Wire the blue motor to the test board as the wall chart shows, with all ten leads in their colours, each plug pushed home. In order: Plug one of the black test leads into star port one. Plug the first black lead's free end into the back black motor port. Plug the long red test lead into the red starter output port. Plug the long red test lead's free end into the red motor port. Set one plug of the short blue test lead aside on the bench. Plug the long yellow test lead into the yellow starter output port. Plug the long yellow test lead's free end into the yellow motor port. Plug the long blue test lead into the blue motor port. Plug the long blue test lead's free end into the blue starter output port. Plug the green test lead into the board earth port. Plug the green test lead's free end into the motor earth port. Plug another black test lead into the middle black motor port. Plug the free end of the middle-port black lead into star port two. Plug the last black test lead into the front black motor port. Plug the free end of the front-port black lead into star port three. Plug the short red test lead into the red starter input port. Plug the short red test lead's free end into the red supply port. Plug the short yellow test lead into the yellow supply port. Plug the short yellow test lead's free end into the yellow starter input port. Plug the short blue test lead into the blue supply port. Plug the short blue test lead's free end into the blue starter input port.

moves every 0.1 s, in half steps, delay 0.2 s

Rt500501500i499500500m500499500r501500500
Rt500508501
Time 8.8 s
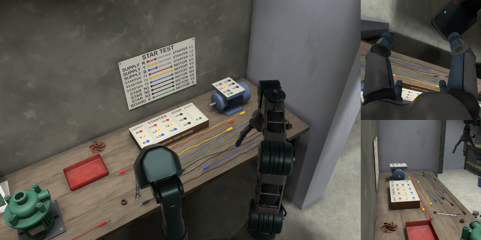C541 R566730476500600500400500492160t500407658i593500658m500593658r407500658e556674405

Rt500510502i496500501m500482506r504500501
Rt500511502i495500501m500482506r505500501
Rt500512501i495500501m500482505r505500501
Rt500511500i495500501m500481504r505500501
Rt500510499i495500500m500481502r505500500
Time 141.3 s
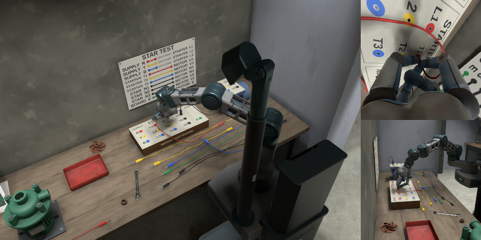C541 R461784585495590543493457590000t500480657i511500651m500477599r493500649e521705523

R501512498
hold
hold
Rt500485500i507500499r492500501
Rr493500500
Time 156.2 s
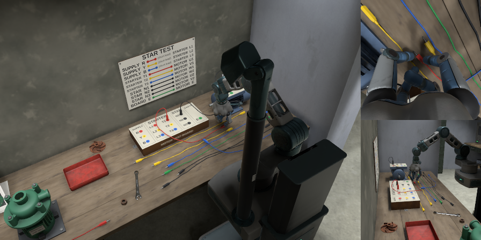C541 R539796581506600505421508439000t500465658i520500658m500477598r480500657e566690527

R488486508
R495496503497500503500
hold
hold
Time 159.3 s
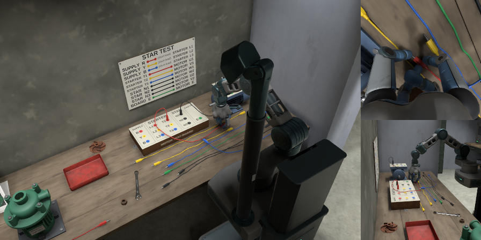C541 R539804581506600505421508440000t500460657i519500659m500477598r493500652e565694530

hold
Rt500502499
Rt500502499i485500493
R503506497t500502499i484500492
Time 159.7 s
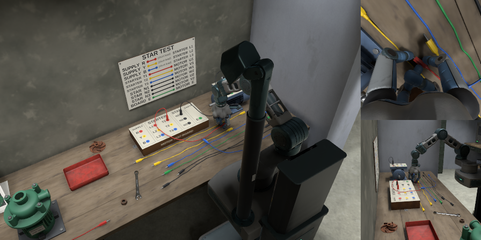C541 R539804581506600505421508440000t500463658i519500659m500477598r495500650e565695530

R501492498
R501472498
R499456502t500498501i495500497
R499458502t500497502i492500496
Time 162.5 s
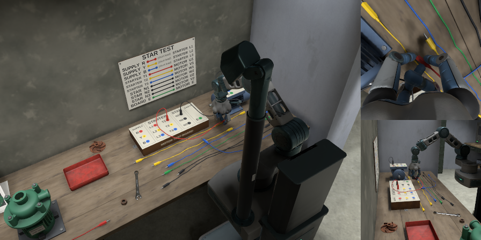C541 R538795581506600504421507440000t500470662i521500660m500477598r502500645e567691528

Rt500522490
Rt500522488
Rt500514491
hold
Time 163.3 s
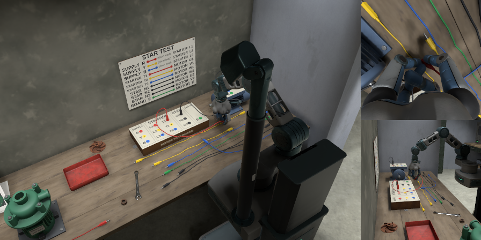C541 R538795581506600504421507440000t500488656i522500660m500477598r504500643e567691528

Rt500499500r506500496
Rr507500495
Rt500501500
hold
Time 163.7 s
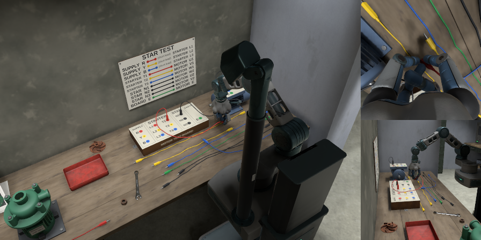C541 R538795581506600504421507440000t500483658i522500660m500477598r503500644e567691528

hold
R502502501501506496500
R503502503502512491500
R503504503503520487500
R503506503506524484500
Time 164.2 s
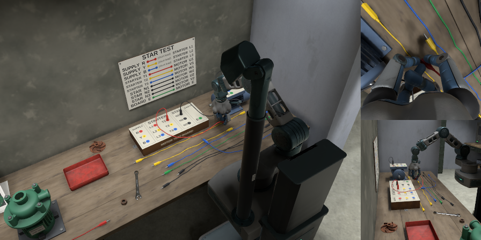C541 R539795581507600505420508441000t500484658i523500661m500477598r503500644e566691528

R503508503505526481500
R503510503507526480500
R503508503508526481500
R505508504511526481500
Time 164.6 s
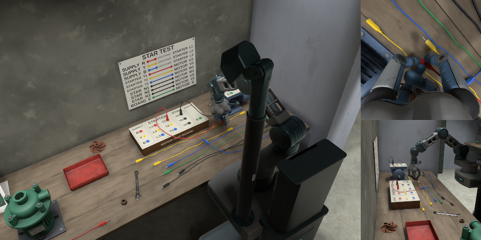C541 R540797582519598506413519455000t500484658i524500661m500477598r503500644e561693529

R505508504511526481500
R504510501510524482500
R503514500509518486500
R502516501505510491500
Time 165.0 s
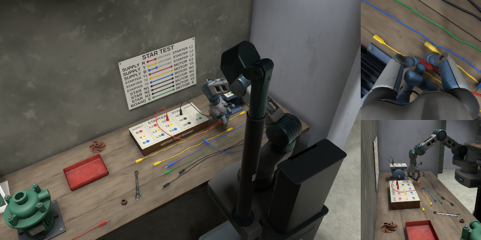C541 R541798583533594507409534475000t500484658i524500661m500477598r503500644e552696531

R502516501
R500516500e497516503
hold
hold
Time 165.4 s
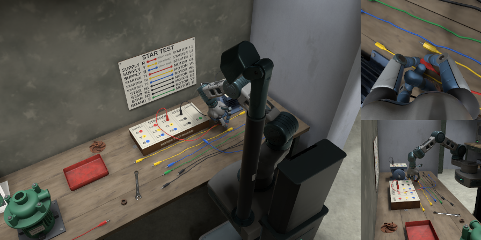C541 R542801583540591507410541484000t500484658i524500661m500477598r503500644e547700533

hold
R500502500t500489499i504500499r487500508
Ri507500499r486500508
R500500500t500487500i507500499r485500509
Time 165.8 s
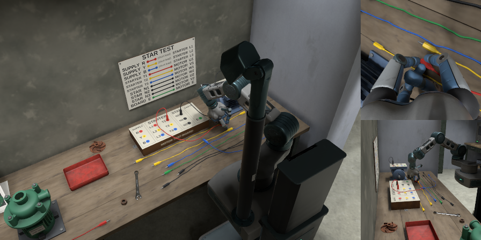C541 R542802583540591507410541484000t500484658i524500661m500477598r503500644e547701533

Rt500489501i499500498r486500507
Ri494500498r486500506
Rt500496500i493500498
Rr495500502
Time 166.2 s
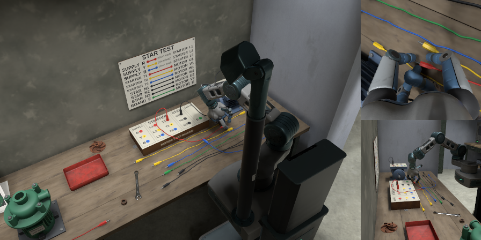C541 R542803583540591507410541484000t500469658i529500659m500477598r487500654e547701533

hold
hold
R500490500495492509500
R502482501489482519500
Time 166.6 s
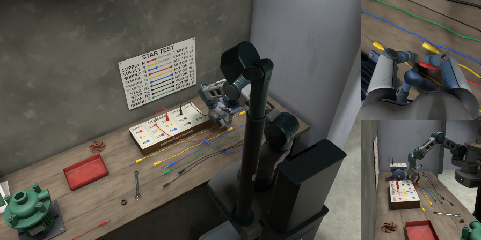C541 R542803583540591507410541484000t500465658i523500658m500477598r478500657e547701533

R506476499488478524500
R503476500489478525500
R496476502489478525500
R493474502489478525500
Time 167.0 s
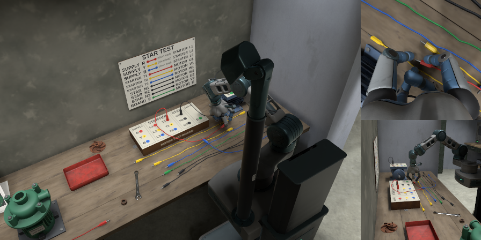C541 R542799583527596505409528470000t500465658i523500658m500477598r478500658e555697531

R482472506491478526500
R472470505491478526500
R474474507493482520500
R483482504497488513500
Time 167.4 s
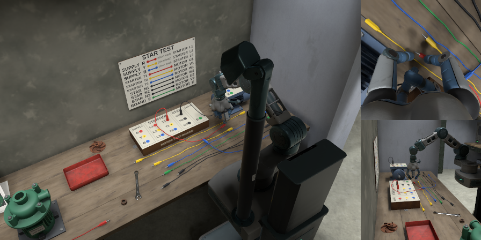C541 R538793584509600502412509454000t500465658i523500658m500477598r478500658e564692530

R492490504499494507500
hold
hold
hold
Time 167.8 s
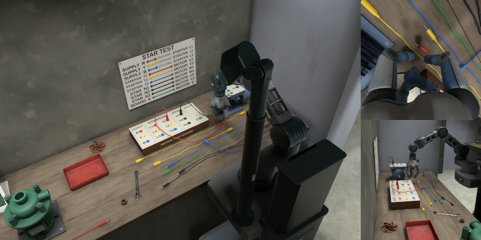C541 R535790584501600500415501447000t500465658i523500658m500477598r478500658e568691530

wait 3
Ri497500500r502500500
hold
Ri498500500
hold
hold
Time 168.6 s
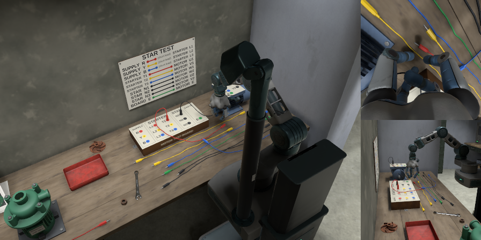C541 R535790585500600500415500447000t500465658i521500658m500477598r479500658e568691530

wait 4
R505508494501494498500
R512520489503486497500
R518534481505476494500
R521542478506472492500
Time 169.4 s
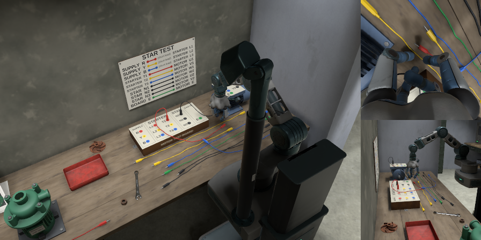C541 R536792584501600501417501445000t500465658i520500658m500477598r480500657e568691530

R517542483505480494500
R508538491e495520496
R501530498501498498500e497522497
R500520500
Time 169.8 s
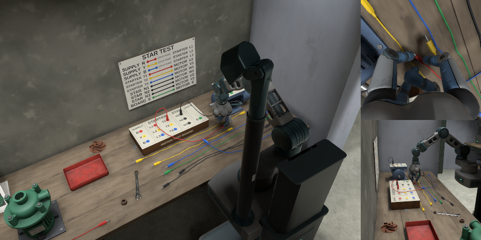C541 R539800580505600504427507432000t500465658i520500658m500477598r480500657e567692528

R500514500
R500512500
hold
R498508499
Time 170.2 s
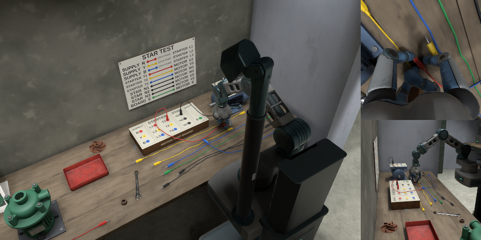C541 R540804580506600505427508432000t500466657i520500657m500477598r480500657e567695528

Rt500499501
hold
Rt500498502
Ri499500500
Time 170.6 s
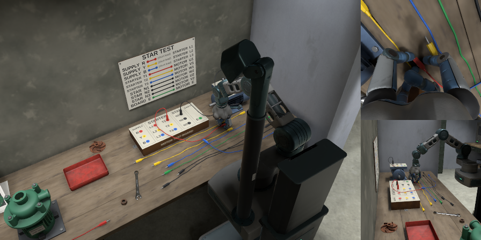C541 R540804580506600506427508433000t500466657i520500657m500477598r480500657e566695528

Rt500497502
Ri499500500
Ri501500500
Rt500499500i501500500
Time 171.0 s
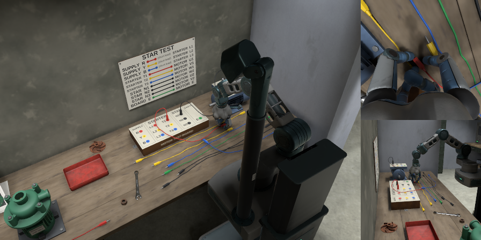C541 R539804580506600506427509432000t500465658i519500657m500477598r480500657e566695528

Rt500499500i496500500r506500500
Ri493500500r515500493
Ri493500500
Ri493500500
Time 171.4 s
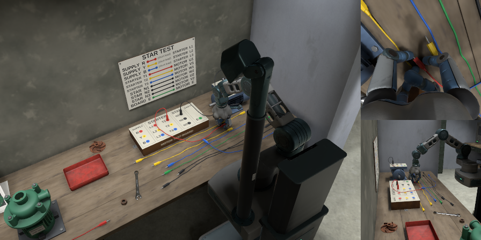C541 R539804580506600506427508432000t500463659i518500657m500477598r483500657e566695528

Rt500500501
Rt500501501i493500499
Rt500501500i493500497
Ri493500496
